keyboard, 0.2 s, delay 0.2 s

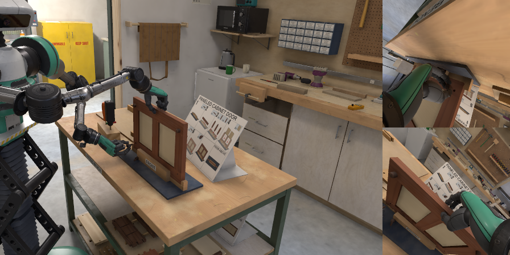R -123 420 1225, 10 99 10, 64 -14 75, 12, tips 21 45 119, 23 73 125, 3 70 124, -10 40 66, -21 39 60. L -269 634 1340, 79 1 61, -46 -65 61, 8, tips 14 -36 124, 24 -59 125, 6 -57 125, -10 -42 56, -22 -41 51. Base. Camera 700, 2 37 93, 100 -6 0

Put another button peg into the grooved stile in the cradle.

R> x12 L> x8
